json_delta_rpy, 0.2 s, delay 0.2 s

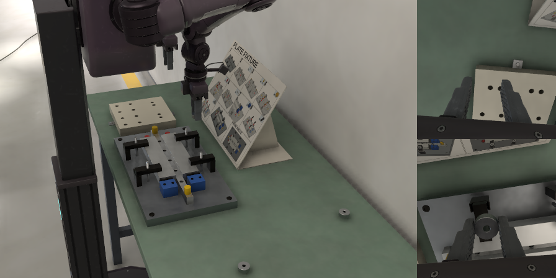R 285 42 146, 0 -1 -100, -7 -100 1, 29. L 300 412 167, 0 0 -100, 0 -100 0, 36. Base. Camera -199 -1433 963, 29 81 -50, 94 -33 0

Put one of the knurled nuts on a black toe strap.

{"right": {"position": {"x": -0.9, "y": -0.2, "z": -4.9}, "rotation": {"roll": -0.1, "pitch": 0.0, "yaw": 0.4}, "grip": 0.00}, "left": {"position": {"x": 0.2, "y": -0.5, "z": 0.1}}}
